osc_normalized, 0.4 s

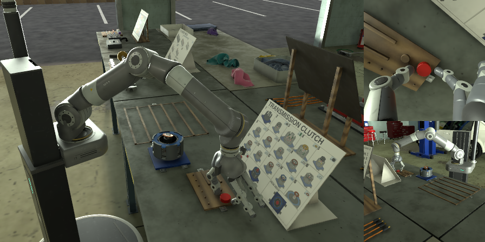R 359 -601 881, 0 0 -100, 17 -99 0, 50, tips 0 -38 176, 30 124 157, 0 35 178, -30 125 157. Base. Camera -273 -1195 1601, 53 72 -45, 80 -60 0

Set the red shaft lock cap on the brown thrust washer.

[0.000, 0.000, 0.000, 0.000, 0.000, 0.000, 0.64, 0.000, 0.051, -0.009, 0.000, -0.022, 0.022, 0.000, -0.070, -0.012, 0.000, -0.021, 0.015, 0.000, 0.000, 0.000]
